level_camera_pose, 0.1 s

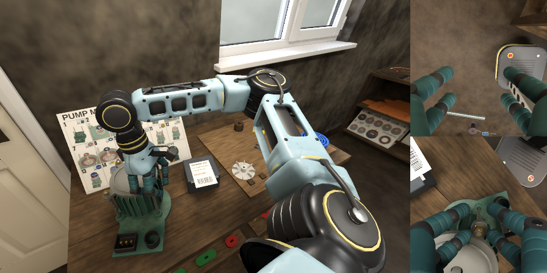R -126 381 287, 17 99 -4, -21 0 -98, 18, tips 18 -17 131, 19 17 131, -19 17 131, -19 -17 132. L -450 334 -227, 0 100 0, 65 0 76, 56, tips 19 36 131, 19 -36 131, -19 -37 131, -19 36 131. Base. Head -49 37. Camera 575, 0 61 79, 100 0 0
R469595322517599496479500402018t500500500i500500500m500500500r500500500 L387583193500600500565500576056t500500500i500500500m500500500r500500500 B500500500 E500500

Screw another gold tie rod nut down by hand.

R468595324515599508547500412018t500499500r500499500 E501500
